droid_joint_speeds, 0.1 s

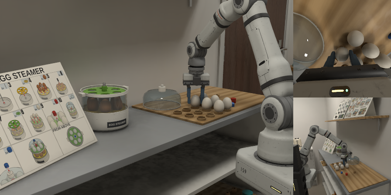R joints 87 24 106 0 51 29, 83 -503 44, 0 1 -100, -90 44 0, 42. Torso joints 433. Base. Camera 998 974 477, -41 -88 -24, -91 42 0

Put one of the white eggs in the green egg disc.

[-0.02, -0.09, -0.07, 0.00, 0.16, 0.02, 0.64, 0.001, 0.000, 0.000, 0.00]
